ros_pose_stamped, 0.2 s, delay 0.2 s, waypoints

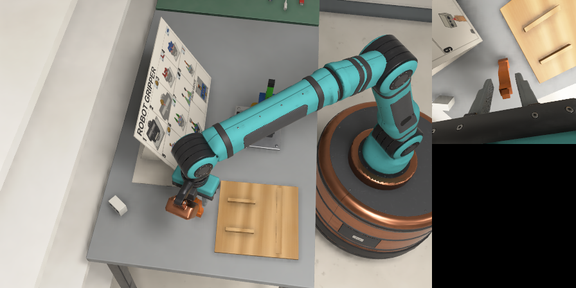R 869 140 930, 0 0 -100, -73 68 0, 40. Camera 1012 660 2082, -18 -49 -85, -95 32 2
pose: {position: {x: 0.8694, y: 0.1395, z: 0.9299}, orientation: {x: -0.398, y: 0.917, z: 0.001, w: 0.000}}
gripper: {position: 0.0400}

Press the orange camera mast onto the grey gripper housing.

pose: {position: {x: 0.8693, y: 0.1399, z: 0.8974}, orientation: {x: -0.398, y: 0.917, z: 0.001, w: 0.001}}
